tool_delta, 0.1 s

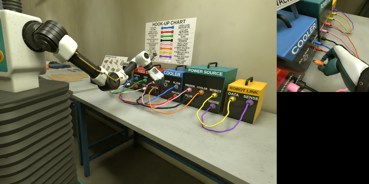R 156 248 1083, 20 85 48, 73 20 -65, 4, tips 17 34 124, 16 60 125, 6 45 62, -10 43 55, -22 42 51. Base. Camera 377, 1 28 96, 100 -3 0

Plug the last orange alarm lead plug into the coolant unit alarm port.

R511504516498501505496t503535483i507465481m500500500r500500500l500500500 B500500500
